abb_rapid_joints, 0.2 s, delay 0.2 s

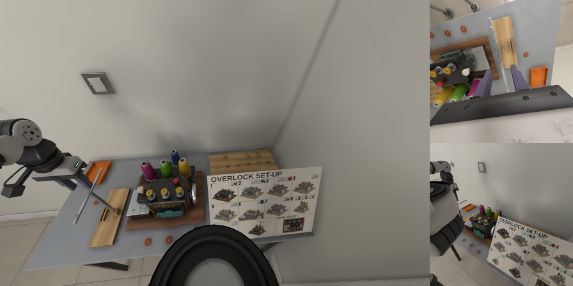R joints -112 110 92 102 71 84 7, 491 431 271, 0 0 -100, -8 100 0, 40. Torso joints 663. Base. Camera 250 -1 716, 69 -1 -72, -1 -100 0
MoveAbsJ [-111.9,109.6,92.5,102.1,71.3,83.9,6.5], vmax, fine, tool0;
g_MoveTo 39.7;
Set_torso [663.3];
Set_base [0.0,0.0,0.0];

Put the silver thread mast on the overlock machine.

MoveAbsJ [-111.6,108.7,93.7,102.7,72.5,82.8,6.0], vmax, fine, tool0;
